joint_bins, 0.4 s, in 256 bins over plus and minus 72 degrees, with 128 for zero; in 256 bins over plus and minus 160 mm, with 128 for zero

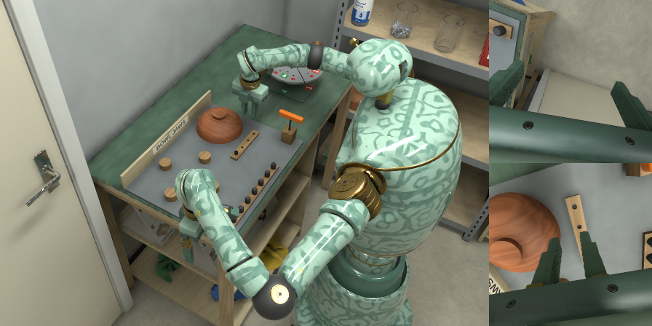R joints 88 27 -66 97 134 -141 39, 519 -124 125, 0 -1 -100, -99 16 0, 25. L joints 65 75 -33 113 151 -149 95, 422 420 168, -1 0 -100, -1 100 0, 110. Torso joints 246. Base. Camera 74 994 1178, 26 -63 -74, -92 -40 2

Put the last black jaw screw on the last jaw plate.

119 106 129 115 112 128 60 57 129 128 128 128 129 128 128 255 127 128 128 128
